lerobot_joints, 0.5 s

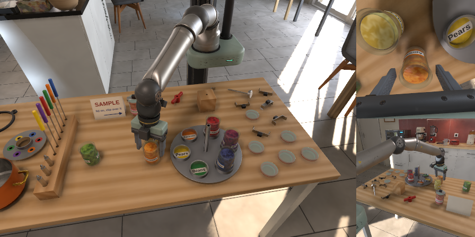R joints 21 68 -21 44 22 61 -7, 698 -363 68, 15 -9 -99, 50 87 0, 79. Torso joints 513. Base. Camera 1168 -326 667, -71 10 -70, 15 99 -2
{"j1.pos": 21.1, "j2.pos": 67.8, "j3.pos": -21.5, "j4.pos": 44.5, "j5.pos": 22.4, "j6.pos": 60.7, "j7.pos": -7.4, "grip.pos": 72, "t1.pos": 513.4, "forward.pos": 0.0, "left.pos": 0.0, "turn_left.pos": 0.0}

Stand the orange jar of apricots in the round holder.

{"j1.pos": 21.2, "j2.pos": 67.9, "j3.pos": -21.5, "j4.pos": 44.4, "j5.pos": 22.5, "j6.pos": 60.7, "j7.pos": -7.5, "grip.pos": 42, "t1.pos": 513.3, "forward.pos": 0.0, "left.pos": -0.2, "turn_left.pos": 0.0}
